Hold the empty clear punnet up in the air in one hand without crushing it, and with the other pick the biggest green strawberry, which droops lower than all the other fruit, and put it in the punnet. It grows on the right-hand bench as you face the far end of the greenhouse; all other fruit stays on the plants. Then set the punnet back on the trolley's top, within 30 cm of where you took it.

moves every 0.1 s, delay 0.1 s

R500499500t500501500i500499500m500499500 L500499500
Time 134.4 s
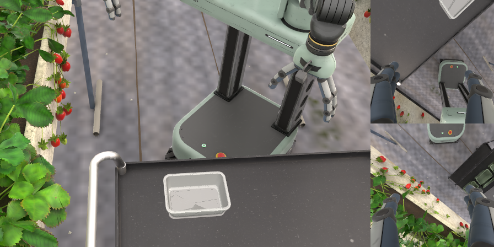C547 R447660509499600499578500437126t500425646i512574647m488574647e463610526 L576667431500600500422500562126t500575645i512426647m488426647e582616453

R500504499499501501500t500512500i500488500m500488500 L497501499499502501500
R500513498498503504500 L492505496498504503500
R499527496495506507500t500510499i500490499m500490499 L483510491497508506500
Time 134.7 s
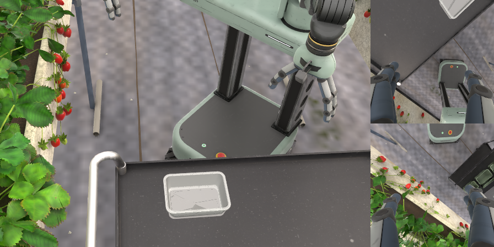C547 R447660509499600499578500437126t500426646i512573647m488573647e463610526 L576667431500600500422500563126t500575645i512426647m488426647e582616453

R499541494493509511500t500507499i500490499m500490499 L475516485495511510500
R498552492491512515500t500506500i500489500m500489500 L468520481493514512500
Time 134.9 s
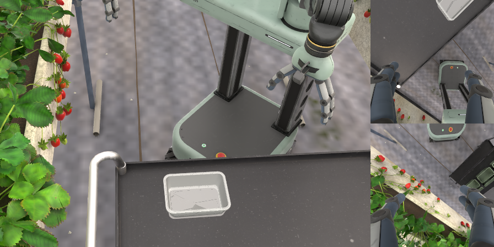C547 R447662509497600498577501436109t500436646i512562647m488562647e465613527 L575668431499600499423500564126t500575645i512426647m488426647e582617453

R498559490489514517500t500506500i500490500m500490500 L464523478492517514500
R497562489488514518500t500506500i500495500m500495500 L462524477492518515500
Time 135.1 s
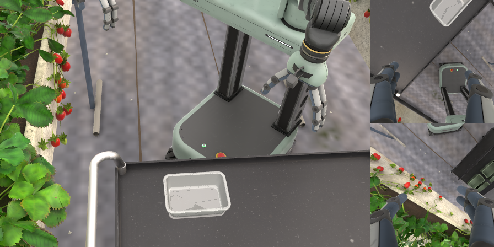C547 R447669508491600495574503432100t500440645i512557646m488557646e468620528 L571670428493600497427497569126t500575645i512426647m488426647e581620452

R497563488488514518500t500507500i500497500m500497500 L461525477492518516500
R496562487488515518500t500500501i500496500m500496500 L460526476491518516500
